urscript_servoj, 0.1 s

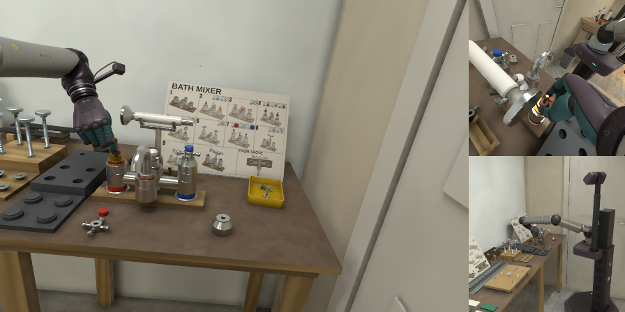R joints -48 67 -55 46 13 109 154, 585 164 131, 21 -30 -93, -76 -64 4, 7, tips 16 30 124, 16 60 125, 7 45 63, -10 43 55, -22 42 50. Torso joints 604. Base. Camera 35 -284 407, 90 23 -36, 29 -95 12
servoj([-0.8348, 1.1745, -0.9615, 0.8027, 0.2350, 1.9069, 2.6865])
rq_move(236)
set_thumb([0.016, 0.030, 0.124])
set_index([0.016, 0.060, 0.125])
set_middle([0.007, 0.045, 0.063])
set_ring([-0.010, 0.043, 0.055])
set_little([-0.022, 0.042, 0.050])
set_torso([0.604])
set_base([0.000, 0.000, 0.0000])

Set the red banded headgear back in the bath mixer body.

servoj([-0.8357, 1.1749, -0.9599, 0.8068, 0.2350, 1.9021, 2.6805])
rq_move(255)
set_thumb([0.017, 0.041, 0.121])
set_index([0.017, 0.049, 0.122])
set_ring([-0.011, 0.042, 0.056])
set_little([-0.021, 0.041, 0.051])
set_base([0.000, 0.000, 0.0001])
